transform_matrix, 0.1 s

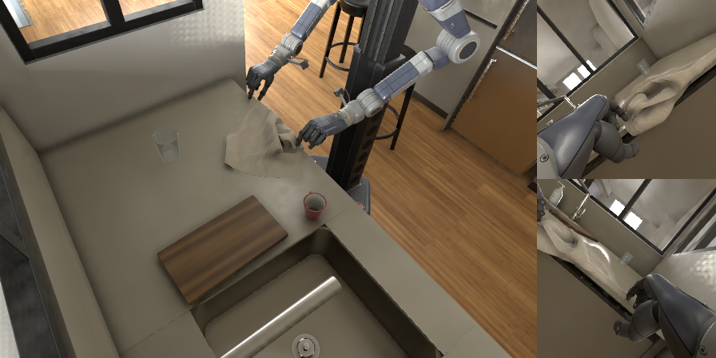R 350 -132 950, 56 13 -82, 80 19 57, 27, tips 15 17 124, 15 76 125, 6 43 74, -10 40 66, -22 39 60. L 351 161 958, 56 -8 -82, -81 12 -57, 28, tips 15 -17 125, 15 -76 125, 6 -43 75, -10 -40 66, -22 -39 59. Camera 911 728 1795, -36 -49 -79, -82 57 2
right matrix: -0.228 0.800 0.555 0.350 0.974 0.187 0.130 -0.132 0.000 0.570 -0.821 0.950; gripper: 0.027; thumb: 0.015 0.017 0.124; index: 0.015 0.076 0.125; middle: 0.006 0.043 0.074; ring: -0.010 0.040 0.066; little: -0.022 0.039 0.060
left matrix: -0.145 -0.813 0.563 0.351 -0.989 0.121 -0.081 0.161 -0.002 -0.569 -0.822 0.958; gripper: 0.028; thumb: 0.015 -0.017 0.125; index: 0.015 -0.076 0.125; middle: 0.006 -0.043 0.075; ring: -0.010 -0.040 0.066; little: -0.022 -0.039 0.059

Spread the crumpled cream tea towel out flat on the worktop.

right matrix: -0.225 0.801 0.555 0.350 0.974 0.185 0.128 -0.132 0.000 0.570 -0.822 0.950; gripper: 0.026; thumb: 0.015 0.018 0.124; index: 0.016 0.074 0.126; middle: 0.006 0.043 0.075; ring: -0.010 0.040 0.065; little: -0.021 0.039 0.060
left matrix: -0.145 -0.811 0.567 0.357 -0.989 0.119 -0.083 0.156 -0.001 -0.573 -0.819 0.957; index: 0.016 -0.076 0.125
